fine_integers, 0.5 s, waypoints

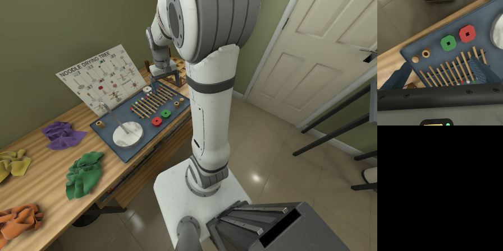R 497 -33 242, 0 0 -100, -1 100 0, 110. Base. Camera -17 115 674, 48 -26 -84, -47 -88 0
49664,-3254,24165,-130,31411,13,11000,0,0,0

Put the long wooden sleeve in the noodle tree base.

49825,-3315,24082,-9,31448,-19,11000,164,-72,204
